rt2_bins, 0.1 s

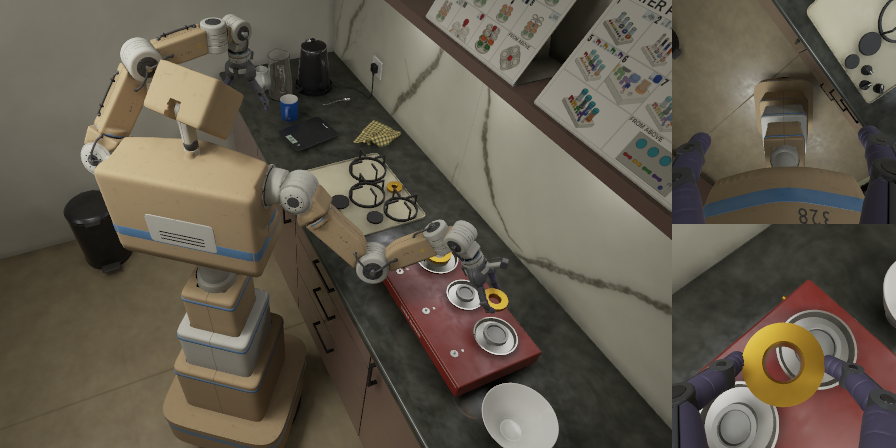R 7 -850 183, -8 -56 -82, -99 15 -1, 64, tips 0 -41 146, 0 40 146. L 347 -14 455, 0 0 -100, 0 -100 0, 126, tips 0 75 146, 0 -74 147. Base. Camera -925 -585 1333, 68 14 -72, 23 -97 3

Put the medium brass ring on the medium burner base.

0 116 122 120 128 128 124 156 128 128 128 128 128 128 128 128 128 128 128 128 0 128 128 128 128 128 128 128 128 128
